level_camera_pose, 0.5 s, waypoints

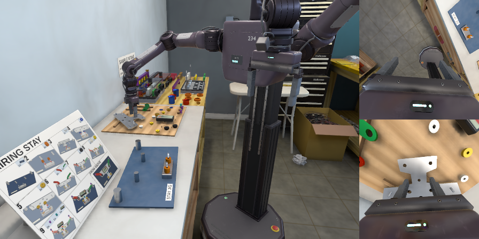R -297 528 1364, 0 100 0, 54 0 -84, 56. L 245 193 616, 0 100 0, -67 0 74, 110. Base. Camera 1441, -1 39 92, 100 2 0
R426632591500600500554500416056 L561548404500600500433500574110 B500500500

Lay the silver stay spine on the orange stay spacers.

R426637591500600500554500416056
